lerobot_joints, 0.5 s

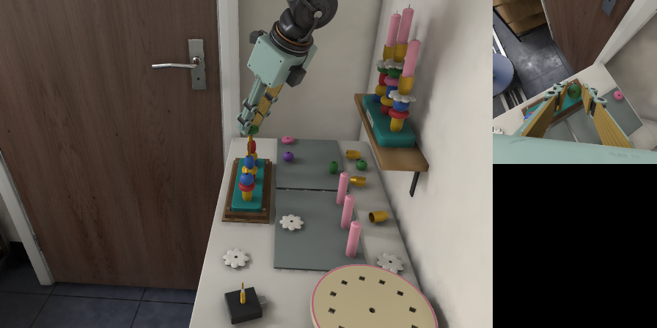R joints -36 53 82 30 57 55, 649 626 158, -35 26 -90, 61 79 0, 38. Torso joints 158. Base. Camera 711 -254 599, -7 84 -54, 100 8 -1
{"j1.pos": -36.1, "j2.pos": 53.1, "j3.pos": 81.6, "j4.pos": 29.9, "j5.pos": 57.2, "j6.pos": 54.5, "grip.pos": 21, "t1.pos": 158.2, "forward.pos": 0.0, "left.pos": 0.0, "turn_left.pos": 0.0}

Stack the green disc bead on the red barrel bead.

{"j1.pos": -36.1, "j2.pos": 54.6, "j3.pos": 82.2, "j4.pos": 30.7, "j5.pos": 55.3, "j6.pos": 53.2, "grip.pos": 18, "t1.pos": 158.2, "forward.pos": 0.0, "left.pos": 0.0, "turn_left.pos": 0.0}
